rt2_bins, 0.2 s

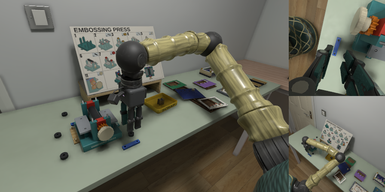R 554 -178 118, 1 0 -100, 78 -63 0, 30. Base. Camera 395 201 458, 25 -83 -49, -95 -31 5

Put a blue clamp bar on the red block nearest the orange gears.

0 128 128 93 128 128 128 187 128 128 128
